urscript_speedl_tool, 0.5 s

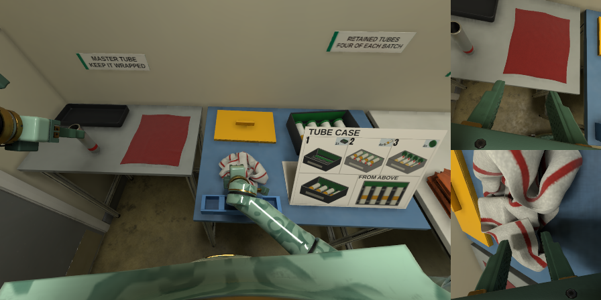R 35 629 339, -5 71 70, 2 71 -71, 38. L -399 355 307, 7 81 58, 99 -1 -11, 52. Base. Camera 679, 0 81 58, 100 0 0

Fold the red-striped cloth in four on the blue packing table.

speedl(in_tool([0.001, 0.002, 0.028, 0.00, 0.00, 0.00]), a=5) # right
rq_move(167) # right
speedl(in_tool([0.000, 0.000, 0.000, 0.00, 0.00, 0.00]), a=5) # left
rq_move(134) # left
set_base([0.000, 0.000, 0.000])
